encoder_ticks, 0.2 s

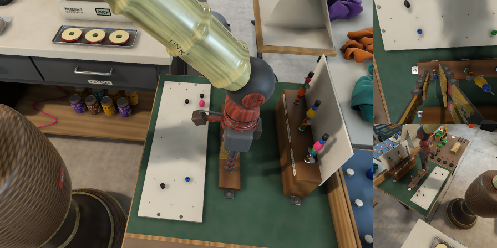R joints 7 27 30 79 0 44 8, 664 -79 69, 0 0 -100, 26 97 0, 22. Torso joints 257. Camera 514 -365 665, 9 57 -82, 99 -16 -1
2131,2355,2385,2945,2050,2549,2136,22,257

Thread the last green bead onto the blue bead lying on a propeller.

2117,2318,2401,2987,2050,2528,2168,22,257
